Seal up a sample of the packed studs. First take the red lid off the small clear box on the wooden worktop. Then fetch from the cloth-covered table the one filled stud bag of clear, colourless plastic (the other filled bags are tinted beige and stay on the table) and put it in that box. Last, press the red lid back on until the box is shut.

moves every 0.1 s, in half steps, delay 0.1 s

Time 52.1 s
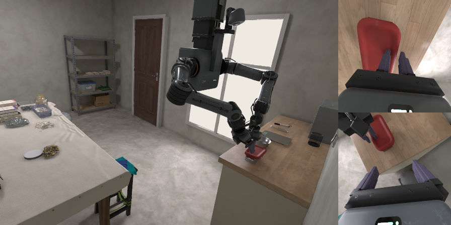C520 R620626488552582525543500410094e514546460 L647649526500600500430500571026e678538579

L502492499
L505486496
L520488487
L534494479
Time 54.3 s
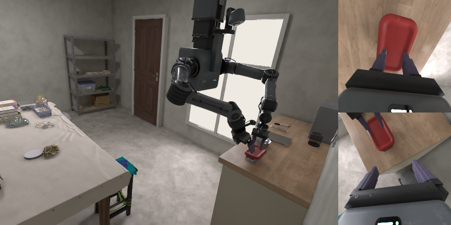C520 R620626488552582525543500410094e514546460 L657642524494599491425502567051e685534589

L512452544470478523500
L513452543468478525522
L513452543469478522500
L511456540470480521510
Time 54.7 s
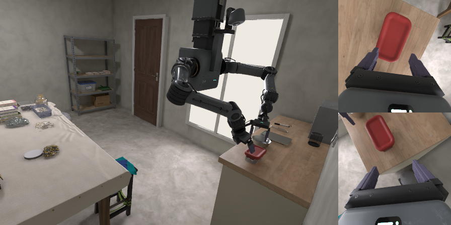C520 R620626488552582525543500410094e514546460 L660631534482592466415502552087e695533620

L511468530478486517500e504498599
Re503492498 L508482519486492511500
L503490508494496505500
hold
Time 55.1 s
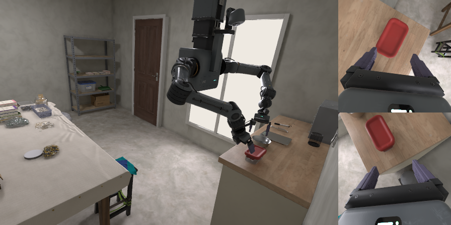C520 R620626488552582525543500410094e514544460 L662626539477586454411500545094e695533635

hold
hold
hold
hold
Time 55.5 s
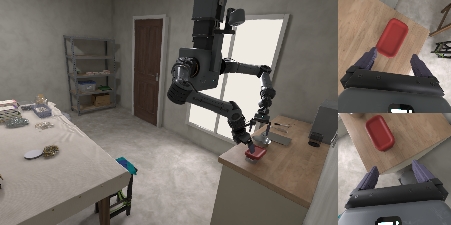C520 R620626488552582525543500410094e514545460 L662626538477586454411500545094e695533635

hold
hold
hold
hold
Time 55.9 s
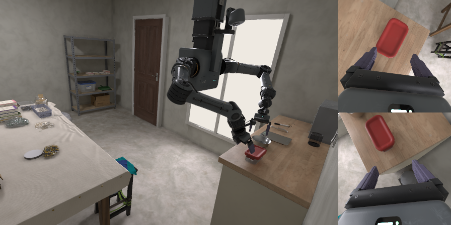C520 R620626488552582525543500410094e514545460 L662626538477586454411500545094e695533635

done
